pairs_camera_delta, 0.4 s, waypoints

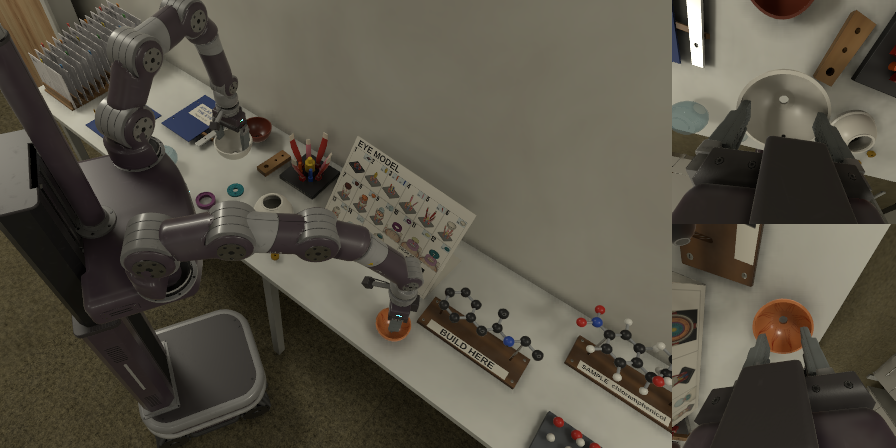R 157 248 1313, -4 60 80, -17 79 -60, 46. L -335 -272 1611, -5 61 79, 87 42 -27, 90. Base. Camera 1275, 4 -60 -80

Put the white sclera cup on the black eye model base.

R: position x=+0 y=+0 z=+0 rotation rx=+0.1 ry=+0.0 rz=+0.0 | L: position x=+82 y=-36 z=-31 rotation rx=+1.4 ry=-15.6 rz=-21.0 grip=+4 | base forward=+0 left=+0 turn_left=+0.0
